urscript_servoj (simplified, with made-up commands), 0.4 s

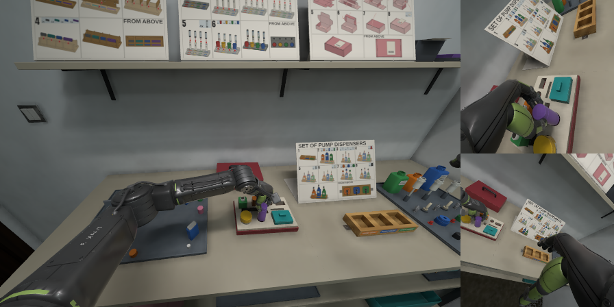R joints 120 72 -58 113 -81 115 -137, 333 -336 463, -1 0 -100, 100 0 -1, 96, tips 15 -12 123, 21 106 124, 4 106 125, -13 107 122, -28 104 102. L joints 75 18 -81 86 55 -60 37, 554 -43 114, 1 -4 -100, -82 57 -3, 25, tips 15 -27 124, 24 -67 125, 5 -66 125, -10 -43 55, -22 -42 51. Torso joints 462. Base. Head 10 30. Camera 112 13 605, 85 15 -51, 17 -99 0
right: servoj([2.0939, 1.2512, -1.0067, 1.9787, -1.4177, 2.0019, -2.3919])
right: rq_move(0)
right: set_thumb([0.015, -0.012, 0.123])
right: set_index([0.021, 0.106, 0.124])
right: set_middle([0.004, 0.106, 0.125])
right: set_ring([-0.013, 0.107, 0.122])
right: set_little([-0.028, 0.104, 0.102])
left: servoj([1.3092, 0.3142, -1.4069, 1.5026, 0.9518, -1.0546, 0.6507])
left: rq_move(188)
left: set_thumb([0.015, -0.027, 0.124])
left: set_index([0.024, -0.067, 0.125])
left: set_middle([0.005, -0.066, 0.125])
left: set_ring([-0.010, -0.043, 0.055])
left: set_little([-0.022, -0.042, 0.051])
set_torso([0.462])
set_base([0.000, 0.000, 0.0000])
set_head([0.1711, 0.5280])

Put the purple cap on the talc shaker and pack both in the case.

left: servoj([1.2901, 0.3169, -1.4116, 1.5012, 0.9304, -1.0366, 0.6577])
left: rq_move(228)
left: set_thumb([0.017, -0.051, 0.116])
left: set_index([0.022, -0.056, 0.122])
left: set_middle([0.006, -0.055, 0.121])
left: set_ring([-0.011, -0.043, 0.056])
set_base([0.000, 0.000, -0.0001])
